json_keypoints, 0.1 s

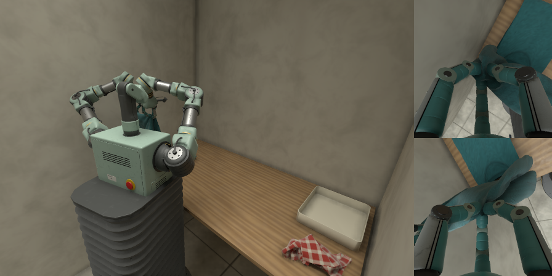R 388 208 1227, 40 24 -89, -90 -8 -42, 3, tips 0 -11 143, 7 4 142, -9 3 143. L 463 427 1227, 40 24 -89, 60 -80 5, 4, tips 0 12 144, 9 -3 144, -7 -7 143. Base. Camera -518 -598 1531, 85 40 -36, 43 -90 2
{"right": {"points": [340.6, 179.1, 1333.8, 398.4, 208.9, 1232.3, 377.9, 207.2, 1222.7], "thumb": [0.0, -10.6, 143.4], "index": [6.9, 4.0, 142.4], "middle": [-8.8, 3.5, 142.6]}, "left": {"points": [415.1, 397.9, 1333.5, 470.0, 417.4, 1227.9, 455.3, 436.9, 1226.7], "thumb": [0.0, 12.2, 143.9], "index": [8.6, -2.6, 144.0], "middle": [-6.8, -6.6, 143.3]}, "base": [0.0, 0.0, 0.000]}

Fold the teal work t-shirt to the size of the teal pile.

{"right": {"points": [340.7, 184.9, 1332.6, 404.3, 215.1, 1233.8, 372.3, 212.3, 1218.7], "thumb": [0.0, 9.0, 130.6], "index": [-16.7, -10.2, 122.5], "middle": [16.4, -9.6, 122.7]}, "left": {"points": [415.6, 404.2, 1331.3, 474.6, 417.8, 1226.0, 451.5, 448.2, 1223.9], "thumb": [0.0, -9.2, 131.3], "index": [-19.3, 10.8, 121.1], "middle": [17.5, 9.9, 122.1]}}
